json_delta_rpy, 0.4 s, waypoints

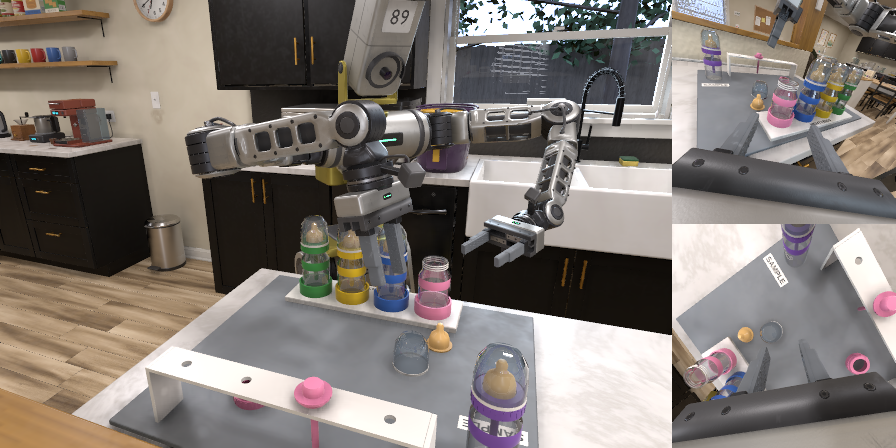R 549 -264 181, 24 10 -97, 37 -93 0, 41. L 435 33 104, 14 -97 -18, -99 -14 0, 68. Base. Camera 1025 -578 450, -85 42 -33, 45 90 -2

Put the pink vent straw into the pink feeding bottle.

{"right": {"position": {"x": 74.9, "y": -130.4, "z": -19.6}, "rotation": {"roll": 4.8, "pitch": -10.8, "yaw": -8.5}}, "left": {"position": {"x": -0.2, "y": 0.0, "z": 0.2}}, "base": {"forward": -0.1, "left": -0.1, "turn_left": 0.0}}
